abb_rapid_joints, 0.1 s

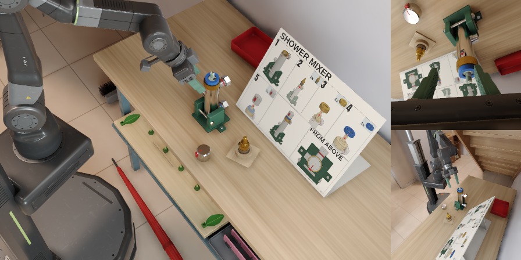R joints 41 16 94 -1 41 1, 396 -378 224, 36 -32 -87, 66 75 0, 60. Torso joints 401. Camera -406 -968 1368, 47 35 -81, 60 -80 0
MoveAbsJ [40.7,16.1,94.0,-0.8,40.7,1.0], vmax, fine, tool0;
g_MoveTo 59.8;
Set_torso [401.5];

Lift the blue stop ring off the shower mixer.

MoveAbsJ [38.8,20.5,89.4,0.0,40.8,0.1], vmax, fine, tool0;
